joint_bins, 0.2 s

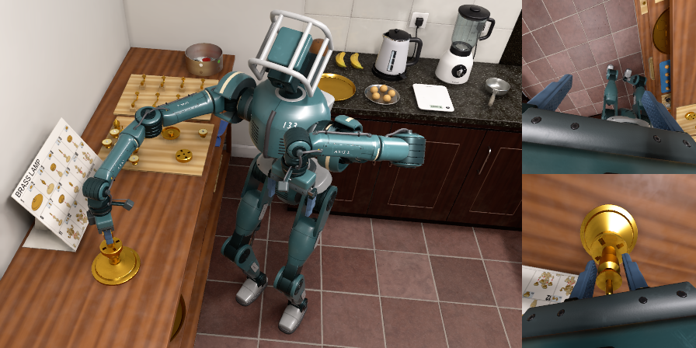R joints 90 27 -102 44 -81 82 -130, 627 -285 166, 0 0 -100, 55 83 0, 41. L joints 148 47 -120 105 129 -97 50, 381 228 443, 0 0 -100, 0 -100 0, 110. Torso joints 425. Base. Camera 1208 657 1407, -62 -39 -68, -57 82 4

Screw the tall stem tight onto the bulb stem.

128 128 128 128 128 128 127 51 128 128 128 128 128 128 128 255 128 128 128 128
